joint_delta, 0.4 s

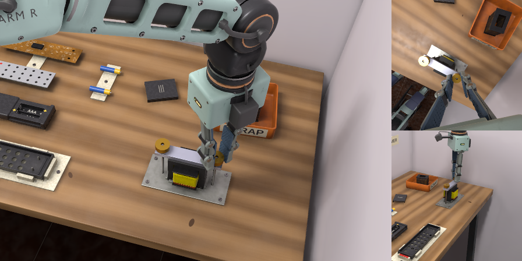R joints -1 36 -28 87 18 62 93, 545 -174 99, 0 0 -100, 82 -57 0, 22. Torso joints 268. Camera 118 -292 727, 57 21 -79, 41 -91 6

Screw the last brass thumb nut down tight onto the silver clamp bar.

R500500500500500500500514
